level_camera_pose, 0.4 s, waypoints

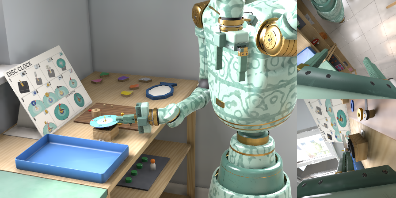R -134 754 1762, -99 10 9, 10 100 -1, 0. L 218 430 1335, 0 100 0, 40 0 -92, 110. Base. Camera 825, -1 36 93, 100 3 0
R467689690401510509510600499000 L554608584500600500540500408110 B500500500

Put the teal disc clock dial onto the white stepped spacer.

R467690690401510507510599500000 B500500501
